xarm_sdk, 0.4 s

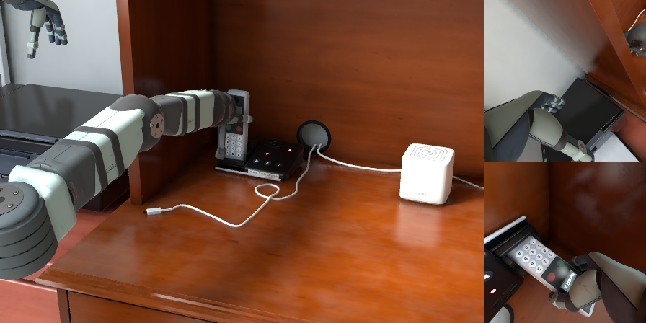R 832 -235 111, 82 -42 -39, 45 89 -2, 32, tips 12 17 104, 18 65 105, 3 59 104, -10 62 102. L 554 41 312, 0 0 -100, -100 0 0, 81, tips 13 10 103, 18 -89 104, 3 -89 105, -11 -90 102. Camera -675 -828 706, 85 34 -40, 36 -93 -1
right.set_servo_cartesian([831.8, -235.3, 110.8, -177.4, 66.9, 155.8])
right.set_gripper_position(339)
right.move_thumb(11.8, 17.4, 103.8)
right.move_index(18.0, 65.4, 104.7)
right.move_middle(3.4, 58.9, 103.6)
right.move_ring(-10.4, 62.0, 101.5)
left.set_servo_cartesian([554.1, 40.9, 312.3, 180.0, 0.1, -90.0])
left.set_gripper_position(850)
left.move_thumb(12.6, 10.3, 103.3)
left.move_index(17.8, -89.0, 104.3)
left.move_middle(3.4, -89.5, 105.3)
left.move_ring(-10.6, -90.1, 102.1)

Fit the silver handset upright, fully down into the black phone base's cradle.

right.set_servo_cartesian([831.7, -236.7, 107.8, -177.3, 66.6, 155.9])
right.set_gripper_position(354)
right.move_thumb(11.7, 16.4, 103.8)
right.move_index(18.6, 65.8, 104.7)
right.move_middle(3.4, 59.9, 103.6)
right.move_ring(-10.5, 63.1, 101.5)
left.set_servo_cartesian([554.6, 40.6, 312.0, 180.0, 0.1, -90.0])
